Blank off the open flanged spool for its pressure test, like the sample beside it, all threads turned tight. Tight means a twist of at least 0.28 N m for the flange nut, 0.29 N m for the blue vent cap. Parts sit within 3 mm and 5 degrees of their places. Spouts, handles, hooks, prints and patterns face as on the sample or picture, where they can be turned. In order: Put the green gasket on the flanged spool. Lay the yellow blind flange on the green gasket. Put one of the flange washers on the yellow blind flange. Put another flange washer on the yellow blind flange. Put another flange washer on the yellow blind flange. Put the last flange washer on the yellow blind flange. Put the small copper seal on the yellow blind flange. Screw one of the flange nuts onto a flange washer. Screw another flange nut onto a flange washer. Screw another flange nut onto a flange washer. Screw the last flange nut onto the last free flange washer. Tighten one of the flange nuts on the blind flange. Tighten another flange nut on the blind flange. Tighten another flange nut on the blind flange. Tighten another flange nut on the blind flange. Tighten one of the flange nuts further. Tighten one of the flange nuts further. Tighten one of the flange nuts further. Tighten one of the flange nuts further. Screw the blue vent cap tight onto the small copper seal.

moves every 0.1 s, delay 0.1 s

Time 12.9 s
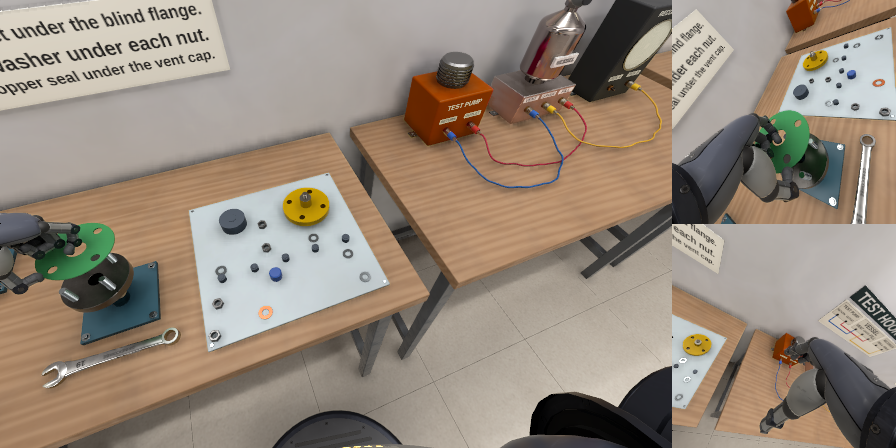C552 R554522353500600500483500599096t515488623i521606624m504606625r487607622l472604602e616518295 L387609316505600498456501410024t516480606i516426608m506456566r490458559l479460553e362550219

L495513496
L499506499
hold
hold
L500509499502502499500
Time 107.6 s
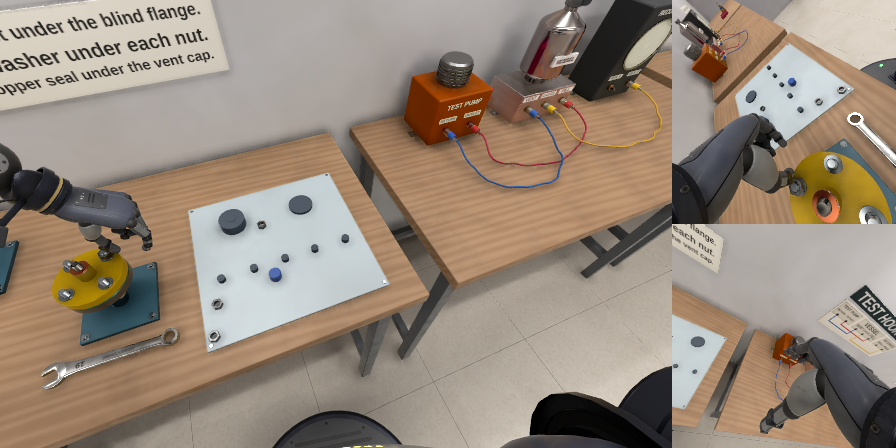C552 R554522353500600500483500599096t515488623i521606624m504606625r487607622l472604602e616518295 L404619332487599496406486469018t511475624i515427625m507457574r490460566l479461560e365553256

L482501494t505505501
L481502503t502509502
L485502511t499510502
L492501516t495510501
L496501513t491508500
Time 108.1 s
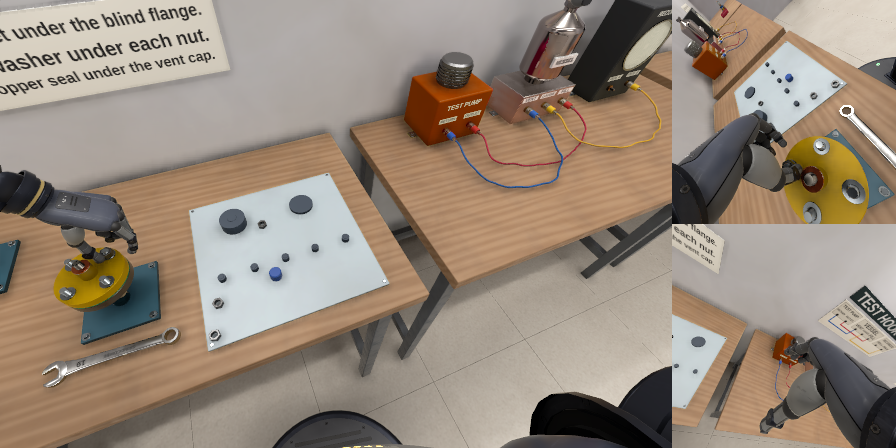C552 R554522353500600500483500599096t515488623i521606624m504606625r487607622l472604602e616518296 L398619333487599495406486469023t523480625i515427625m507457574r490460566l479461560e364554255

L499500506t491502499
Lt494499499
Lt499496500
Lt502496500
hold
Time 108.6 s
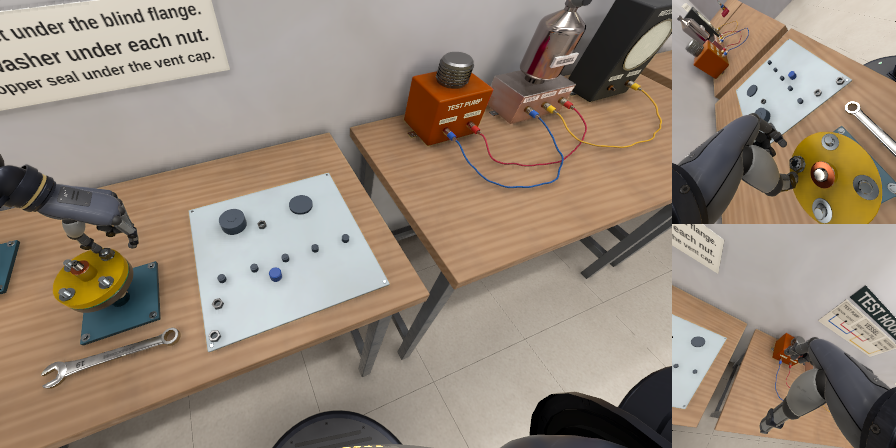C552 R554522353500600500483500599096t515488623i521606624m504606625r487607622l472604602e616518295 L397619335487599495406486469025t513482624i515427625m507457574r490460566l479461560e365554257

Lt502498500
L499500500
Lt501498500
hold
hold
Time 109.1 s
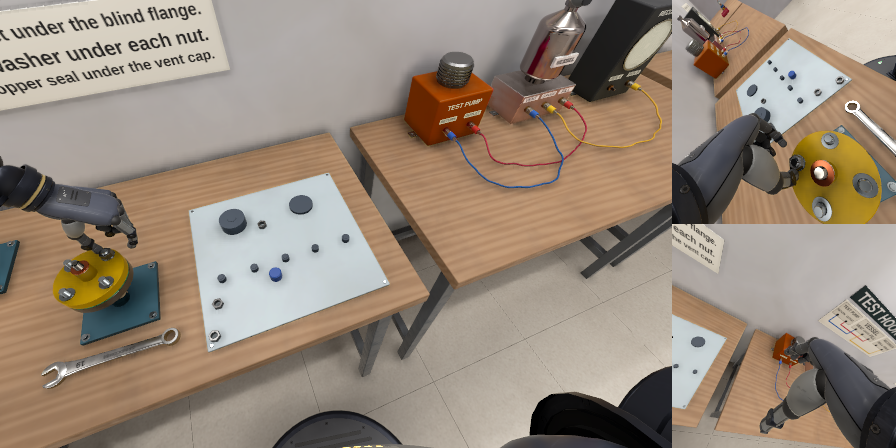C552 R554522353500600500483500599096t515488623i521606624m504606625r487607622l472604602e616518295 L397619334487599495406486469023t515480624i515427625m507457574r490460566l479461560e365554257

hold
L506500505t501499500
L513500508
L516500504
L517500496t502496500e500496501
L513500488
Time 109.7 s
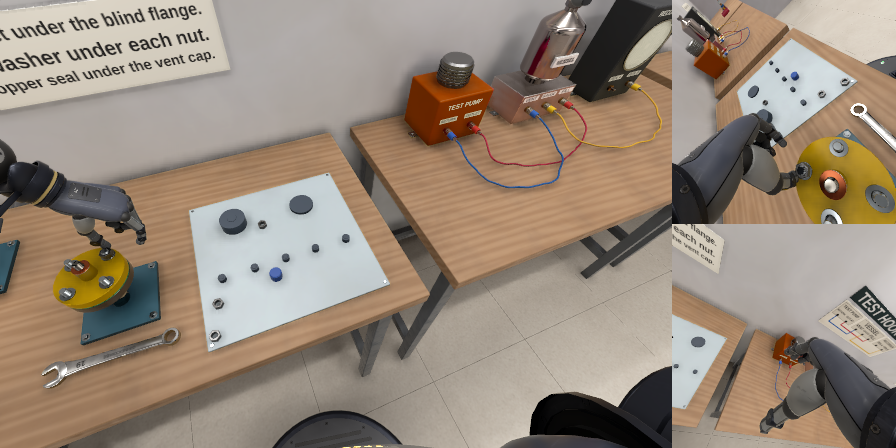C552 R554522353500600500483500599096t515488623i521606624m504606625r487607622l472604602e616518295 L401619337487599496406486469025t513482625i515427625m507457574r490460566l479461560e366554259

L506499482t505496500
L495500481t506500500
L487500486
L483501496t501504500
L483501505t499505500
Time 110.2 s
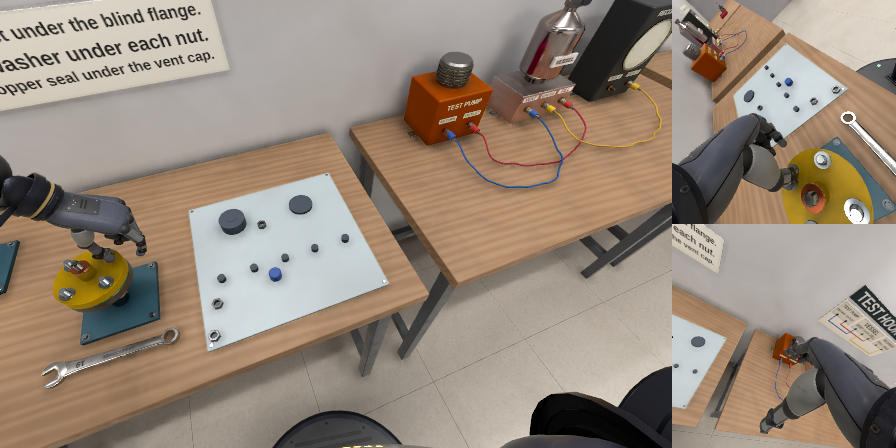C552 R554522353500600500483500599096t515488623i521606624m504606625r487607622l472604602e616518295 L402619330487599496406486469018t518475624i515427625m507457574r490460566l479461560e364553254

L490500512t498504500
L496499515t496503500
L499500510t496501500
Lt496498500
Lt498498500
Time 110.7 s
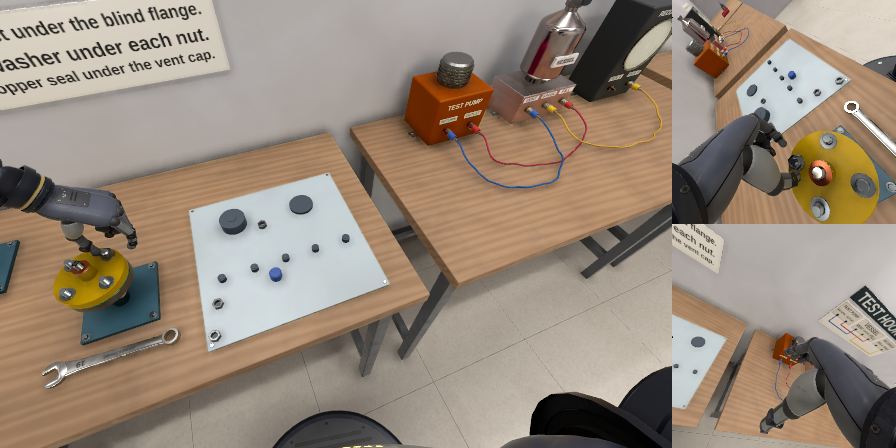C552 R554522353500600500483500599096t515488623i521606624m504606625r487607622l472604602e616518295 L397619334487599495406486469025t516482624i515427625m507457574r490460566l479461560e365554256

Lt500498500
L501500501
L506500505
L512500508
L516500503
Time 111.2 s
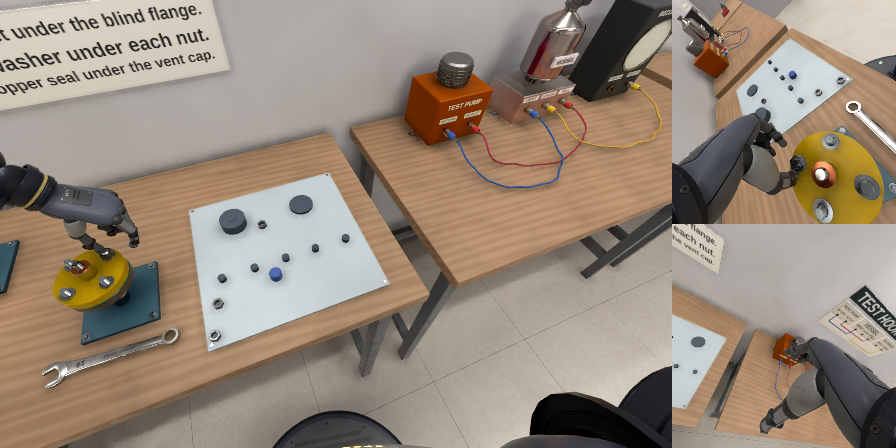C552 R554522353500600500483500599096t515488623i521606624m504606625r487607622l472604602e616518295 L398619335487599495406486469024t514481624i515427625m507457574r490460566l479461560e366554258

L517499496t502496500
L512499488
L505499483t505498500
L495500482
L488501484t511503501
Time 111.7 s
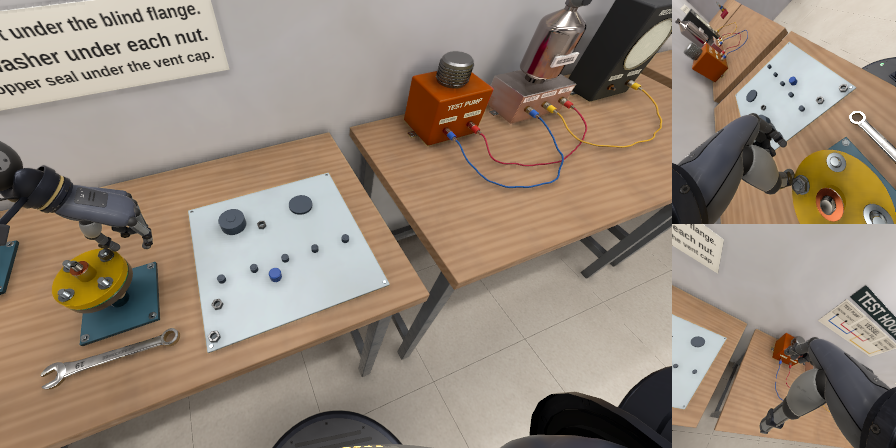C553 R554522353500600500483500599096t515488623i521606624m504606625r487607622l472604602e616518295 L404619333486599496406486469019t507476623i515427625m507457574r490460566l479461560e365554256

L484501489t515508503e497496491
R499498497 L481501495t517514504
L483501502t518521505
L487502506t517528505
L489502503t514533505
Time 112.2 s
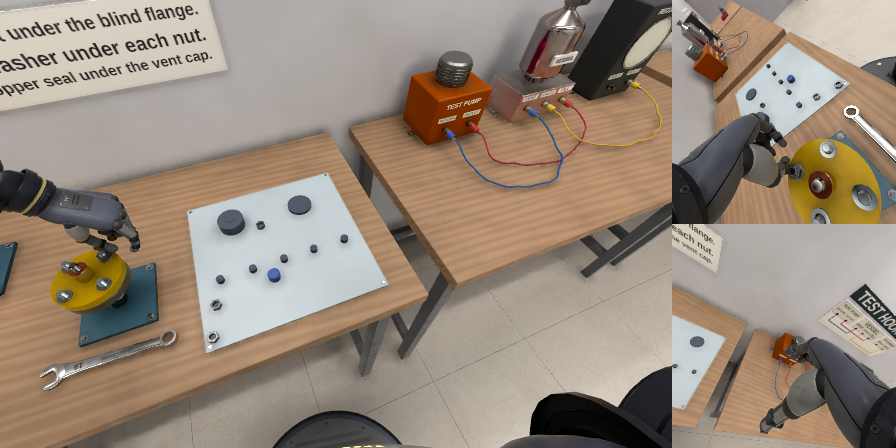C553 R553522353500600500483500599096t515488623i521606624m504606625r487607622l472604602e615518294 L399619333487599496406487470002t514459620i515427625m507457574r490460566l479461560e364553255

Lt509537504
Lt506541504
Lt504544503
L492502494t498527505i500504500
L505502493t494516504i500505500
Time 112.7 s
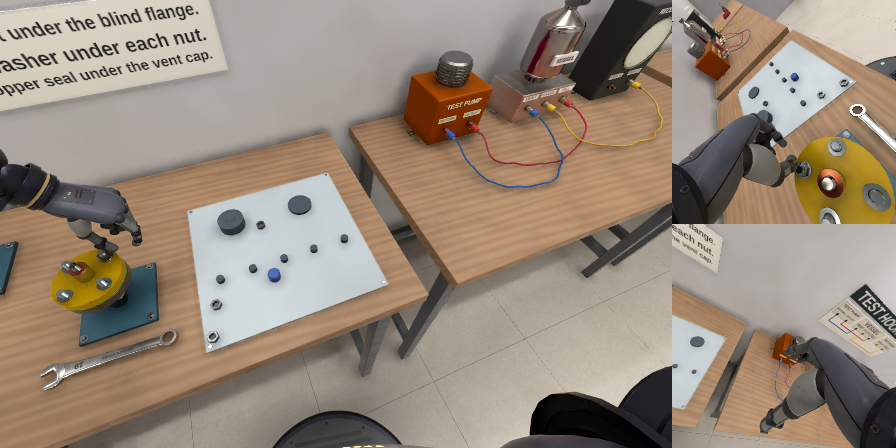C553 R553522353500600500483500599096t515488623i521606624m504606625r487607622l472604602e615518294 L399619335487599496406487469005t522462621i515427625m507457574r490460566l479461560e364553257

L517502493t494512503i500502500
L515499495t498500500i501507499r500500499l500500499
R500500499 L509495500500499500500t500502500i500502500r500500499l501500500
R503501500 L514497509500494499500r500499500
L522502516500489499500r500500501
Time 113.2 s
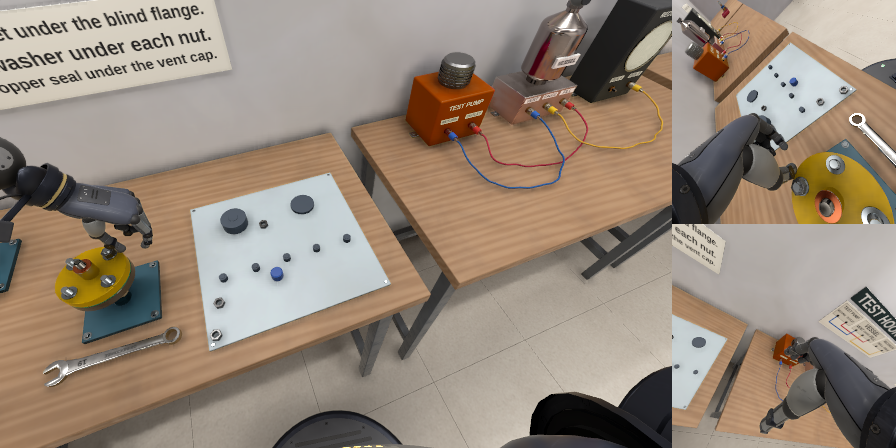C552 R554522353500600500483500599096t515488623i521606624m504606625r487607622l472604602e616518295 L406618335487599496406486468011t516471624i516434625m507457574r490460566l479461559e366553259

R502500500 L526506518501485498500t500501500e506498516
L525509518501483498500e506500514
R499499500 L524510518502482498500e506503513
R498500500 L524511516502482498500e507501515
L524511517502482498500
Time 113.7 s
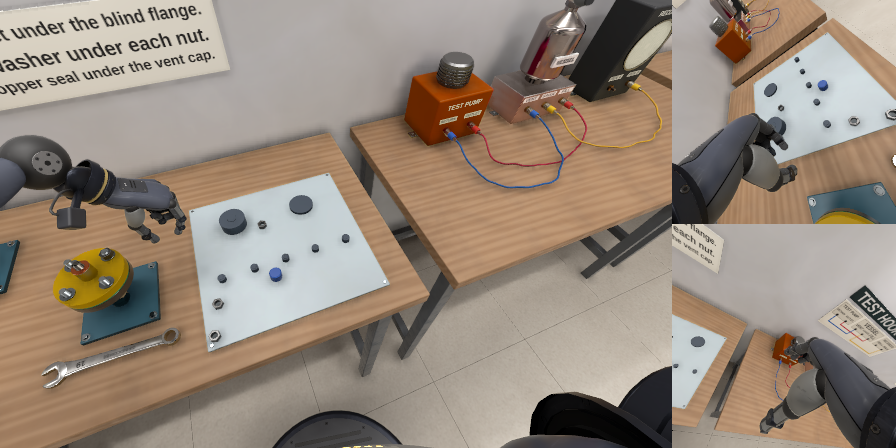C552 R554522353500600500483500599096t515488623i521606624m504606625r487607622l472604602e616518295 L419622344491599493419489443014t515474624i515433625m507457574r490460567l479461560e369554266

L525511518502482499500
L526511517502482499500
L525511517502482498500
L525512517502482498500
L525512517502482499500
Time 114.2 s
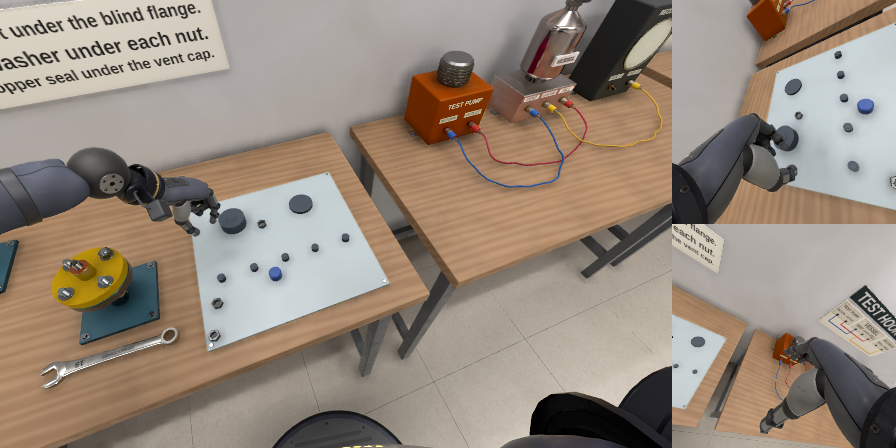C552 R554522353500600500483500599096t515488623i521606624m504606625r487607622l472604602e616518295 L433627354496600494442493419014t515474624i515433625m507457574r490460567l479461560e374554276

L525512517502482499500
L525512518503482499500
L524512517503482499500
L524511517502482500500
L523511516502483500500
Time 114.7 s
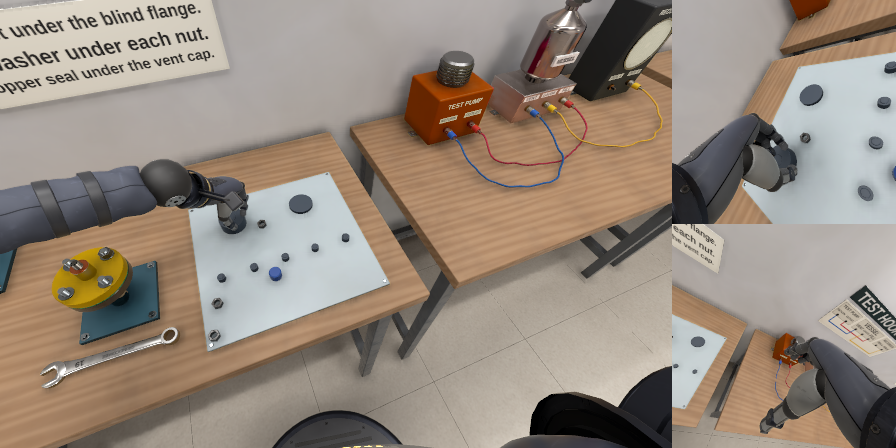C552 R554522353500600500483500599096t515488623i521606624m504606625r487607622l472604602e616518295 L447634363500600498472498404014t515474624i515433625m507457574r490460567l479461560e385561287

L520510513502485500500
L512506507502491500500
hold
L499499500
hold
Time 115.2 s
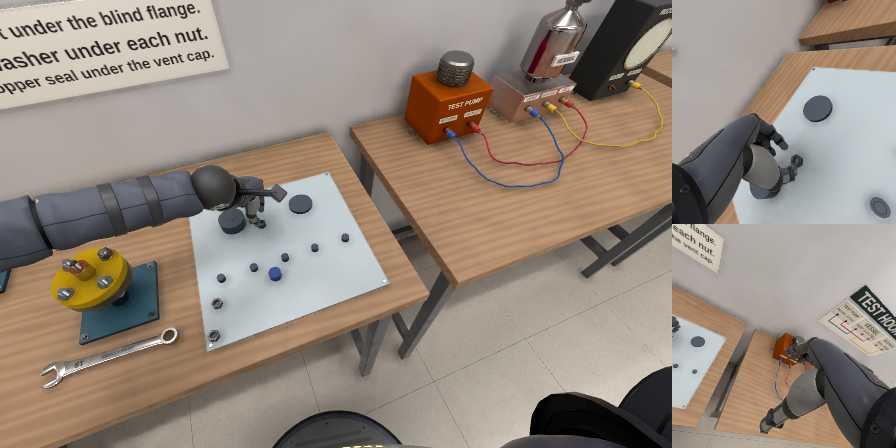C552 R554522353500600500483500599096t515488623i521606624m504606625r487607622l472604602e615518295 L455639369500600500493500400014t515474624i515433625m507457574r490460567l479461560e393567294

hold
hold
L501500500
hold
hold
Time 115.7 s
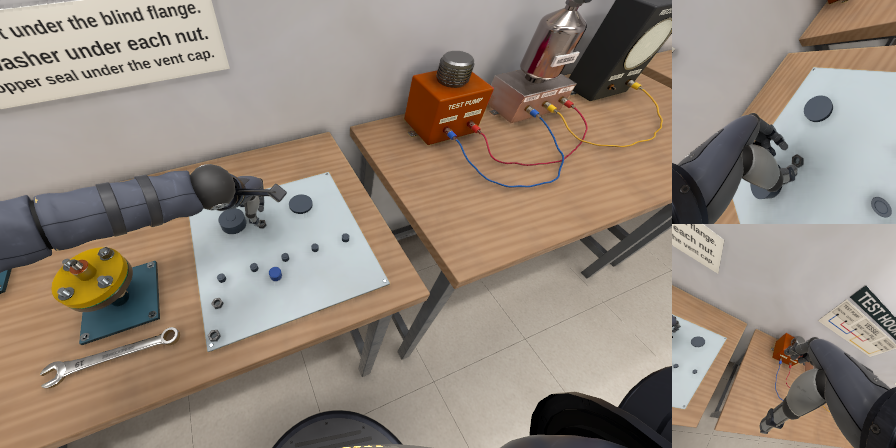C552 R554522353500600500483500599096t515488623i521606624m504606625r487607622l472604602e616518295 L455638369500600500493500400014t515474624i515433625m507457574r490460567l479461560e393567294

hold
L500506500e502500501
L501512500499499500500e505504502
L501514499e504506501
R500500500 L500512499
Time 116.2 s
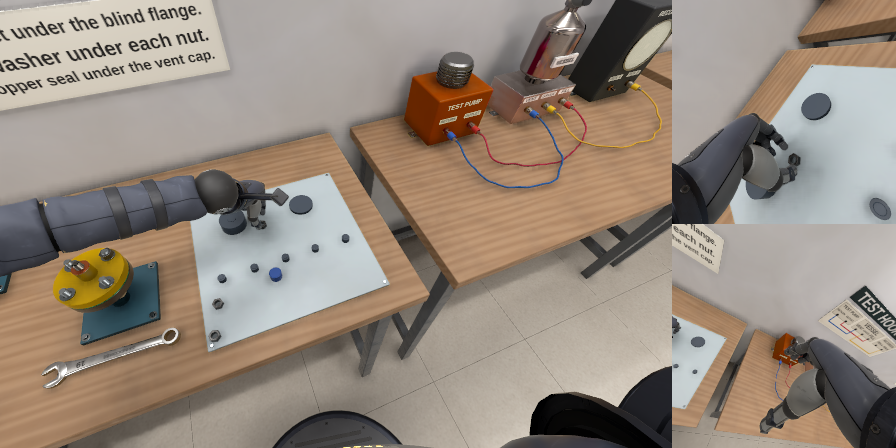C552 R554522353500600500483500599096t515488623i521606624m504606625r487607622l472604602e616518295 L456642369500600500494500400014t515474624i515433625m507457574r490460567l479461560e395568295

L499508500
L500504500
hold
L500500500
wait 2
Lt500496500i500505500
